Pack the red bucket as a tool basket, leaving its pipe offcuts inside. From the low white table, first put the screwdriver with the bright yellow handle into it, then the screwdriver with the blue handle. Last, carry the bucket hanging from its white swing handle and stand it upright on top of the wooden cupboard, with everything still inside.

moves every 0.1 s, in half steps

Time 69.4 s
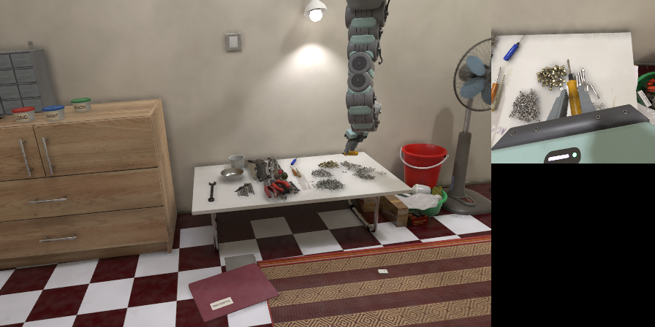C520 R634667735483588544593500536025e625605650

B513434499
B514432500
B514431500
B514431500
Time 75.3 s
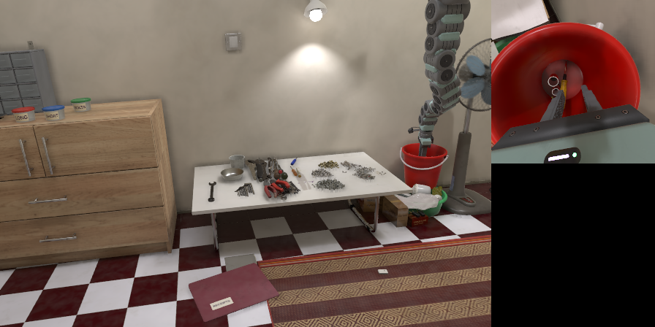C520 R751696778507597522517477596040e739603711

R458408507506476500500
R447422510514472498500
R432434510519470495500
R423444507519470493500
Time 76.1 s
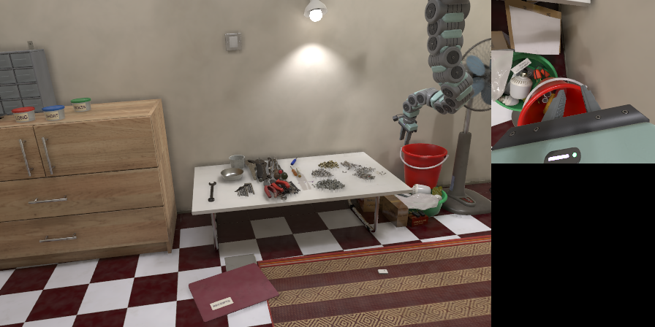C520 R720671778507591540474463589037e734598697

R392490478503472481500e449506502
R394494475501474479500e441508506
R392492476501474479500e437506513
R389488481501474479496e434504518
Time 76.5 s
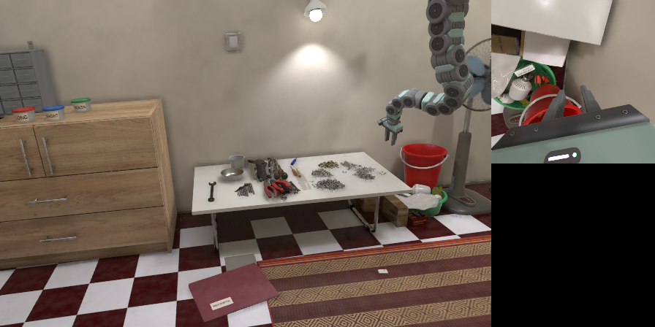C520 R698669774512589543452467581037e722600698

R390490478501474479500e429504520
R390490478501474479500e424504519
R392490476501474479500e420502518
R392490478501474479500e414500517
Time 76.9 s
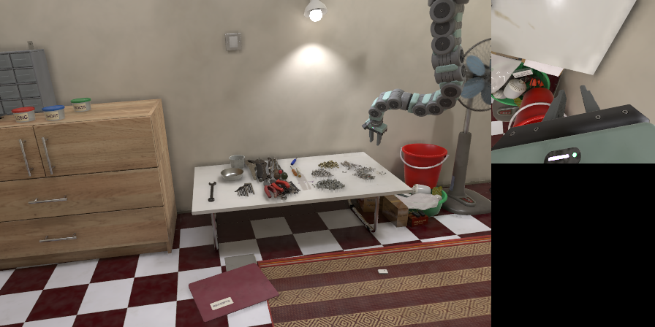C520 R675667769517586547433475570033e706601702

R394490475501474479500e408498513
R390490476502474479500e403496510
R390490476502474479500
R392490476501474479500
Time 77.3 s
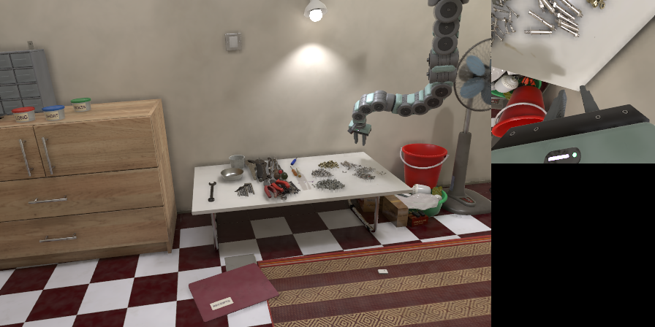C520 R652665765521583552418486555033e687600704

R394488477501474479500
R401488479501476481500
R423492484500482485500
R447494488501488489500
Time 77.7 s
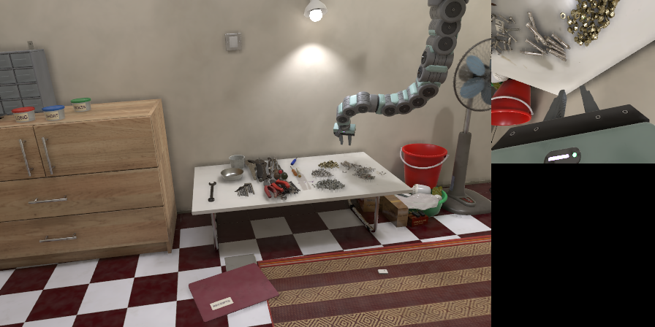C520 R632663761523579556409498541033e666598702

R476498494500492494500
R491498498
hold
hold
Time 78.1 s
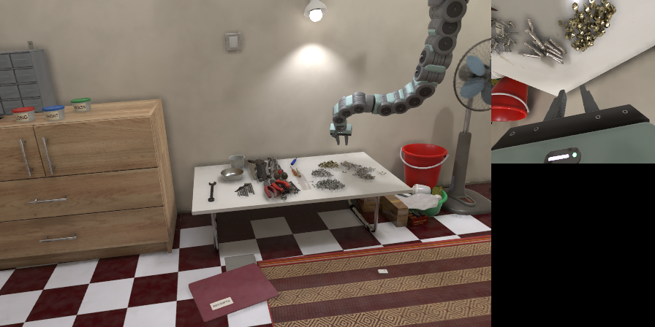C520 R628662760523579557407501537033e663597701

hold
B500503500
B500511500
B500522500
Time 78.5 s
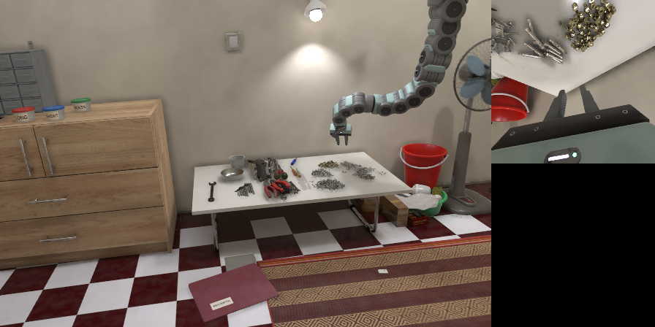C520 R628663760524579557407501537033e661597701

B500534500
B499545500
R496500499 B499553500
B500559500
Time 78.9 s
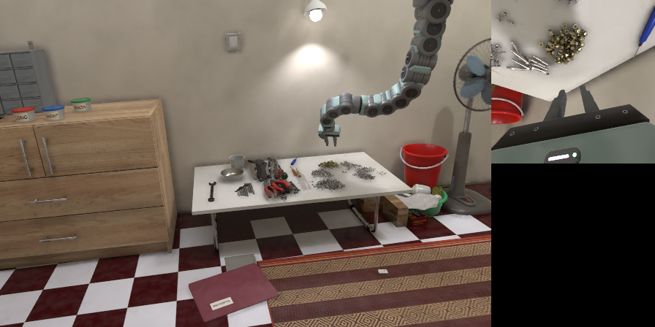C520 R609662758523579557407500537033e643597699

B500563500
B500565500
B500564500
B500561500
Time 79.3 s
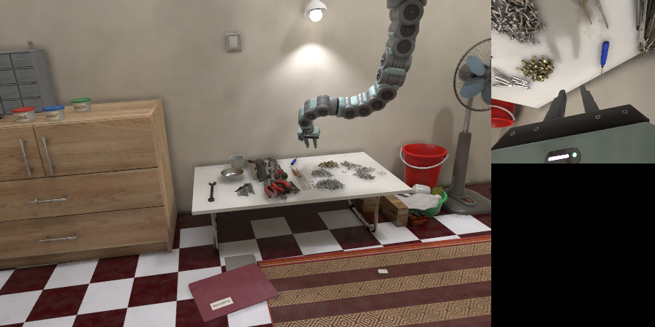C520 R580662755523579557407500537033e615597696

B500556500
B500550500
B499542500
B499531500
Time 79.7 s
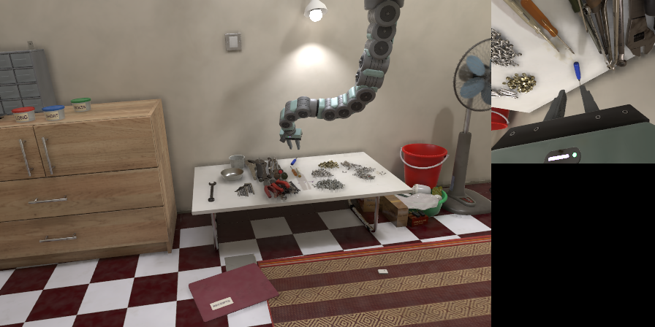C520 R558662753523579557407500537033e593597694

B500520500
hold
hold
hold
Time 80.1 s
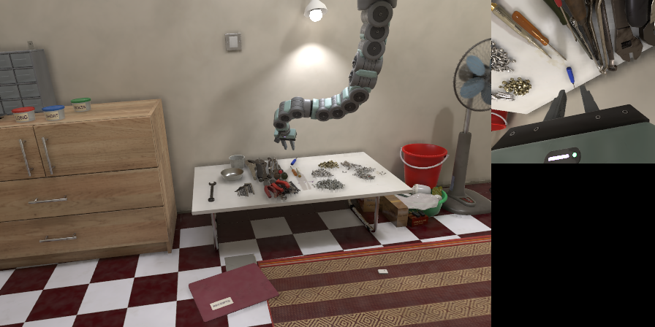C520 R553662752523579557407501537033e587597693

hold
hold
hold
hold
